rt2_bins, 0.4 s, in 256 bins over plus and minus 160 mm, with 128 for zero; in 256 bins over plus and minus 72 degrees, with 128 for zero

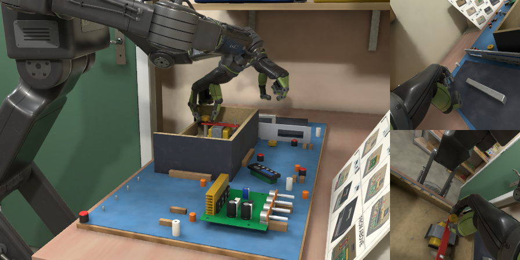R 389 24 90, 0 0 -100, -96 28 0, 21, tips 15 29 124, 24 63 126, 6 67 125, -10 40 66, -21 39 60. L 582 241 86, 13 -12 -98, -75 63 -18, 11, tips 18 -28 106, 18 -66 108, 6 -43 74, -10 -40 66, -22 -39 60. Base. Camera 500 -1087 390, -12 95 -29, 99 12 -1

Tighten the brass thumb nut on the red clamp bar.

0 128 127 128 128 128 64 251 129 137 125 127 124 126 128 122 126 128 128 126 128 128 126 128 127 128 128 128 128 225 128 128 128 128 128 128 128 128 128 128 128 128 128 128 128 128 128 128
